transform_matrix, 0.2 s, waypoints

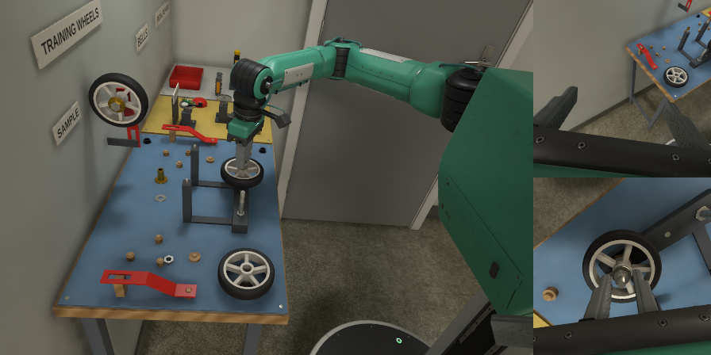R 521 -321 916, 0 1 -100, 40 92 1, 27. L 378 316 1208, 71 -39 -59, -59 -79 -18, 110. Base. Camera 552 392 1413, -11 -79 -61, -99 4 13
right matrix: -0.917 0.398 0.002 0.521 0.398 0.917 0.008 -0.321 0.001 0.008 -1.000 0.916; gripper: 0.027
left matrix: 0.395 -0.589 0.705 0.378 -0.475 -0.788 -0.392 0.316 0.787 -0.180 -0.591 1.208; gripper: 0.110
base: 0.000 0.000 0.000

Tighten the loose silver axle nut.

right matrix: -0.913 0.409 0.010 0.521 0.409 0.913 0.006 -0.321 -0.007 0.009 -1.000 0.916; gripper: 0.000
left matrix: 0.394 -0.589 0.706 0.378 -0.475 -0.788 -0.392 0.316 0.787 -0.181 -0.590 1.208
